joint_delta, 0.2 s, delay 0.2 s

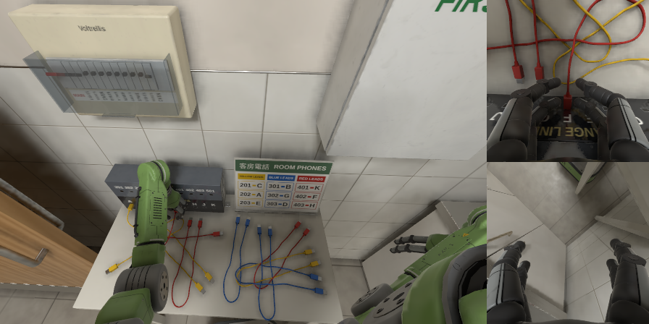R joints 66 -14 59 69 116 153 10, 243 -561 981, 0 0 -100, 77 64 0, 126, tips 18 -74 147, 18 74 147, -18 74 147, -18 -74 147. L joints 3 11 21 72 132 131 31, 539 220 895, 0 0 -100, 14 99 0, 21, tips 18 19 146, 18 -19 147, -18 -19 147, -18 19 147. Torso joints 808. Base. Camera 111 -10 1653, 66 -7 -75, -11 -99 0

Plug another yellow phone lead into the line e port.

L495389577575442581363501t500500500i500500500m500500500r500500500
